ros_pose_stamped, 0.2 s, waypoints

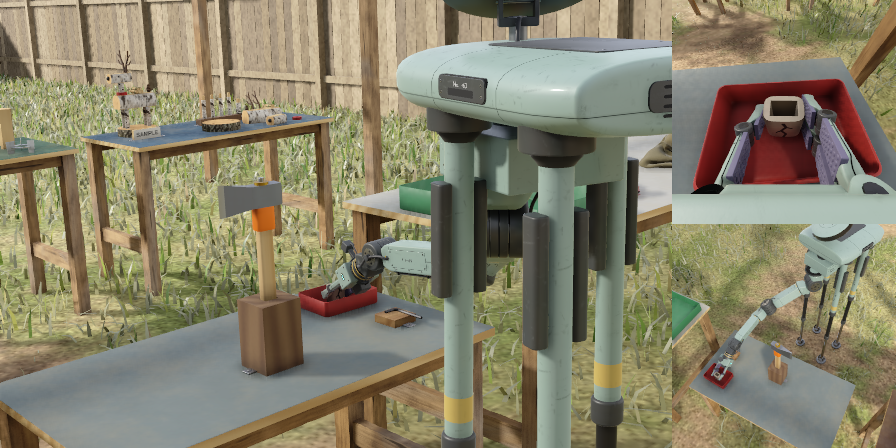R 1073 -56 37, 81 15 -57, 19 -98 0, 43. Base. Camera -1097 818 784, 90 -37 -24, -39 -92 -4
pose: {position: {x: 1.0728, y: -0.0562, z: 0.0370}, orientation: {x: -0.882, y: -0.084, z: -0.461, w: 0.044}}
gripper: {position: 0.0429}
base: {forward: 0.0000, left: 0.0000, turn_left: 0.000}

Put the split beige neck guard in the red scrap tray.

pose: {position: {x: 1.0720, y: -0.0567, z: 0.0347}, orientation: {x: -0.883, y: -0.084, z: -0.460, w: 0.043}}
gripper: {position: 0.0392}
base: {forward: 0.0000, left: 0.0002, turn_left: 0.000}
